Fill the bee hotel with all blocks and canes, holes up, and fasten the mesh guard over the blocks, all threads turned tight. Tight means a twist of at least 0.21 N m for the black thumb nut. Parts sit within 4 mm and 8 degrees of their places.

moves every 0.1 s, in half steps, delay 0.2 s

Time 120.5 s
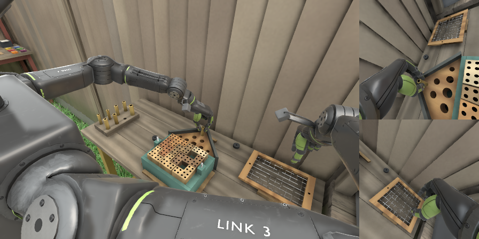C537 R586603342500600500545500589024t515520624i515574626m506544574r490540566l478539559e542540253 L523628395504600499401504487006t514466624i523446625m506445625r490457556l478458551e422567406

L496508498
L497508500
L497504500
hold
hold
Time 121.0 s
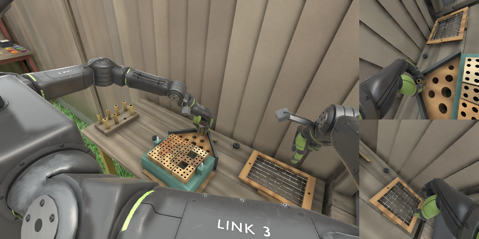C537 R585603342500600500545500589024t515520624i515574626m506544574r490540566l478539559e542540253 L523630395505600499401504487005t515466624i524447625m506445625r490457556l478458551e422568406

Lt501494498i499503499m500503499
L497498500t500498500i500501500m500501500
Lt500502500i500498500m500498500
L497492500t500504500i500497500m500496500
L496478498t500507500i500491500m500491500r500501501l500500501
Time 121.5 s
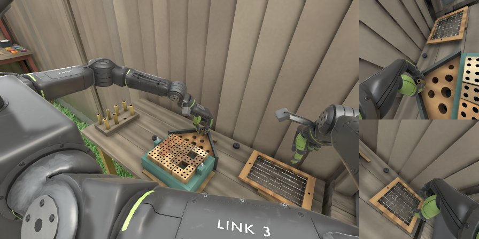C537 R586603342500600500545500589024t515520624i515574626m506544574r490540566l478539559e542540253 L523630395504600499401504487008t515468624i524445625m506444625r490457556l478458551e422568406

L493464500t500511500i500485500m500486500r500502504l500500503e500476503
L470448507t500506500i500488500m500489500l500501503
L443436517m500494500r500501507l501502505
L413452527r500501505
Re500500503 L392474533500500503500r500501504l500500502e406480538
